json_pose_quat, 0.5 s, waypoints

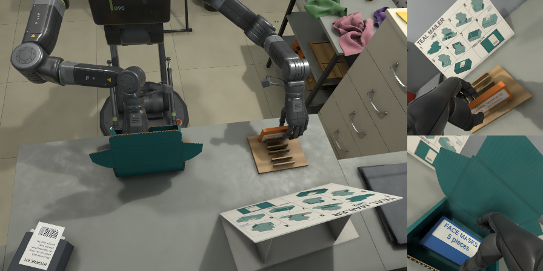R 556 1 888, 0 0 -100, 100 -3 0, 90, tips 15 -6 125, 21 99 125, 4 99 125, -12 99 122, -27 94 107. L 550 500 871, 5 0 -100, -100 -4 -5, 30, tips 15 -24 124, 21 -69 125, 4 -70 125, -13 -70 122, -27 -71 110. Base. Camera 1074 31 1800, -49 16 -86, 16 98 9
{"right": {"position": [0.556, 0.001, 0.888], "rotation": [0.000, 0.717, 0.697, 0.000], "gripper": 0.090, "thumb": [0.015, -0.006, 0.125], "index": [0.021, 0.099, 0.125], "middle": [0.004, 0.099, 0.125], "ring": [-0.012, 0.099, 0.122], "little": [-0.027, 0.094, 0.107]}, "left": {"position": [0.550, 0.500, 0.871], "rotation": [0.017, -0.722, 0.692, -0.018], "gripper": 0.030, "thumb": [0.015, -0.024, 0.124], "index": [0.021, -0.069, 0.125], "middle": [0.004, -0.070, 0.125], "ring": [-0.013, -0.070, 0.122], "little": [-0.027, -0.071, 0.110]}, "base": [0.000, 0.000, 0.000]}

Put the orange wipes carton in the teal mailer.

{"right": {"position": [0.554, 0.001, 0.901], "rotation": [-0.004, 0.720, 0.694, 0.001], "gripper": 0.092, "thumb": [0.015, -0.007, 0.124], "index": [0.021, 0.100, 0.125], "ring": [-0.012, 0.101, 0.122], "little": [-0.028, 0.100, 0.105]}, "left": {"position": [0.550, 0.499, 0.870], "gripper": 0.024, "thumb": [0.015, -0.029, 0.124], "index": [0.021, -0.065, 0.125], "middle": [0.004, -0.065, 0.125], "ring": [-0.013, -0.065, 0.122], "little": [-0.027, -0.066, 0.110]}}
